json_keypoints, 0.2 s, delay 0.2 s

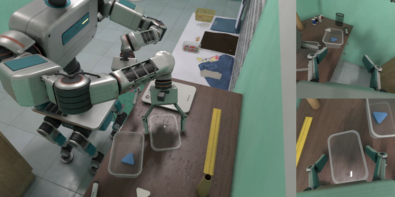R 662 -230 15, 21 -46 -86, -91 -42 0, 131. L 461 -219 102, 15 -88 -44, -99 -17 0, 122. Camera 795 -730 751, -25 63 -73, 93 35 -2
{"right": {"points": [637.1, -175.7, 118.6, 731.0, -198.4, 14.6, 593.9, -262.5, 15.0]}, "left": {"points": [443.0, -112.5, 155.3, 391.6, -230.9, 102.6, 531.2, -206.5, 102.2]}}

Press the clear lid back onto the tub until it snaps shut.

{"right": {"points": [637.0, -175.8, 117.8, 720.4, -203.2, 13.8, 604.2, -257.6, 14.1]}, "left": {"points": [443.0, -112.5, 155.1, 391.6, -230.8, 102.5, 531.2, -206.5, 102.1]}}
